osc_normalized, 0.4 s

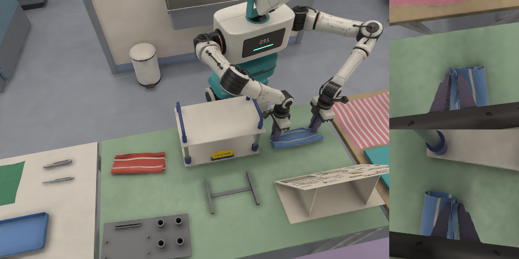R 396 -15 15, 7 1 -100, -98 19 -7, 19. L 432 183 15, 6 -5 -100, 98 -19 7, 16. Base. Camera 962 -616 1142, -55 18 -81, 37 93 -5

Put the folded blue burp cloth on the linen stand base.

[0.041, -0.008, 0.005, -0.014, -0.086, 0.002, 0.94, 0.039, -0.011, 0.002, -0.016, -0.101, -0.001, 0.91, 0.000, 0.000, 0.000]
